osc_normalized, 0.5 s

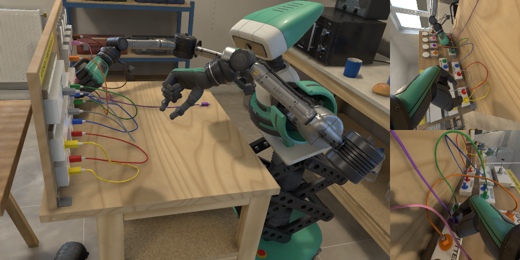R 781 -111 62, 74 1 -67, -1 100 -1, 3, tips 17 34 124, 16 60 126, 6 45 63, -10 43 56, -22 42 51. L 551 268 181, 66 25 -71, -35 94 0, 18, tips 15 -24 124, 15 -70 125, 6 -44 74, -10 -40 66, -22 -39 60. Base. Camera 714 1016 569, -26 -83 -50, -96 25 9

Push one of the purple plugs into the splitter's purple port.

[-0.371, 0.048, 0.146, -0.003, 0.003, -0.070, 0.59, -0.013, -0.070, 0.001, -0.007, 0.078, -0.005, 0.001, -0.013, 0.043, 0.001, -0.018, 0.043, -0.002, -0.005, 0.026, 0.000, 0.000, 0.000, 0.000, 0.000, 0.000, 0.62, 0.000, 0.000, 0.000, 0.000, 0.000, 0.000, 0.000, 0.000, 0.000, 0.000, 0.000, 0.000, 0.000, 0.000, 0.000, 0.000, 0.000, 0.000]
